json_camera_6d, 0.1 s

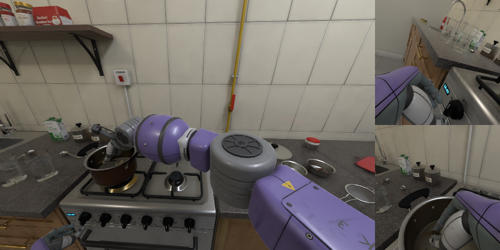R -307 132 475, -55 82 16, -30 -37 88, 0, tips 16 37 123, 16 54 124, 7 45 62, -10 44 55. L -368 342 408, 5 19 98, 100 2 -6, 21, tips 15 -29 125, 21 -65 125, 4 -65 125, -12 -65 122. Camera 1288, 0 -92 -40
{"right": {"position": [-0.307, 0.132, 0.475], "rotation": [-0.781, -0.430, -0.452, -0.303, -0.372, 0.877], "gripper": 0.000, "thumb": [0.016, 0.037, 0.123], "index": [0.016, 0.054, 0.124], "middle": [0.007, 0.045, 0.062], "ring": [-0.010, 0.044, 0.055]}, "left": {"position": [-0.368, 0.342, 0.408], "rotation": [0.031, -0.981, 0.192, 0.998, 0.020, -0.056], "gripper": 0.021, "thumb": [0.015, -0.029, 0.125], "index": [0.021, -0.065, 0.125], "middle": [0.004, -0.065, 0.125], "ring": [-0.012, -0.065, 0.122]}}

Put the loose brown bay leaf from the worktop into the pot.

{"right": {"position": [-0.308, 0.137, 0.477], "rotation": [-0.810, -0.396, -0.433, -0.286, -0.378, 0.881], "gripper": 0.000, "thumb": [0.017, 0.049, 0.119], "index": [0.018, 0.042, 0.119], "middle": [0.007, 0.045, 0.062], "ring": [-0.010, 0.044, 0.055]}, "left": {"position": [-0.368, 0.341, 0.409], "rotation": [0.030, -0.981, 0.192, 0.998, 0.019, -0.057], "gripper": 0.021, "thumb": [0.014, -0.029, 0.124], "index": [0.021, -0.065, 0.125], "middle": [0.004, -0.065, 0.125], "ring": [-0.012, -0.065, 0.122]}}
